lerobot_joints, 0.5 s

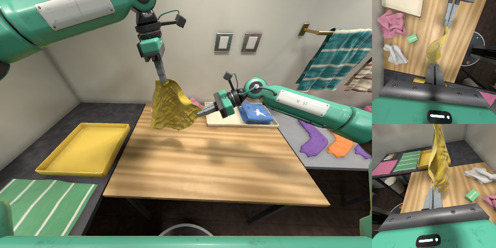R joints 86 51 -81 111 -51 46 -47, 541 -61 1017, -2 88 -48, 100 2 0, 2. L joints 119 29 -92 90 119 -94 -24, 567 81 1153, 1 -15 -99, -100 -3 -1, 2. Torso joints 539. Base. Head 0 43. Camera 138 -1 1335, 73 0 -69, 0 -100 0
{"right_j1.pos": 85.7, "right_j2.pos": 51.1, "right_j3.pos": -81.2, "right_j4.pos": 110.7, "right_j5.pos": -51.0, "right_j6.pos": 46.4, "right_j7.pos": -46.6, "right_grip.pos": 2, "left_j1.pos": 119.2, "left_j2.pos": 29.1, "left_j3.pos": -91.6, "left_j4.pos": 90.2, "left_j5.pos": 119.0, "left_j6.pos": -94.3, "left_j7.pos": -24.5, "left_grip.pos": 2, "t1.pos": 538.7, "forward.pos": 0.0, "left.pos": 0.0, "turn_left.pos": 0.0, "pan.pos": 0.1, "tilt.pos": 43.1}

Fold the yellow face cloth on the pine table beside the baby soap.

{"right_j1.pos": 94.5, "right_j2.pos": 49.0, "right_j3.pos": -83.9, "right_j4.pos": 105.0, "right_j5.pos": -54.9, "right_j6.pos": 59.1, "right_j7.pos": -41.0, "right_grip.pos": 0, "left_j1.pos": 115.5, "left_j2.pos": 31.8, "left_j3.pos": -90.1, "left_j4.pos": 91.5, "left_j5.pos": 118.4, "left_j6.pos": -88.8, "left_j7.pos": -25.8, "left_grip.pos": 2, "t1.pos": 538.7, "forward.pos": 0.0, "left.pos": 0.0, "turn_left.pos": 0.0, "pan.pos": 0.1, "tilt.pos": 43.1}
